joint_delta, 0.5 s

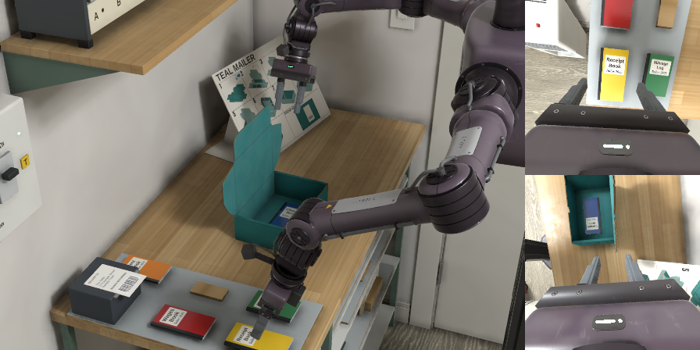R joints 85 45 -84 73 -76 17 37, 586 -201 232, 5 43 -90, 99 -12 0, 45. L joints 58 89 -87 104 -42 -10 97, 434 454 95, 34 -2 -94, -6 -100 0, 92. Torso joints 850. Base. Camera 47 1624 1199, 27 -81 -53, -95 -31 -1

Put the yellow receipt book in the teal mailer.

R500499499498500500499500 L471444486432543503477500 B500500500
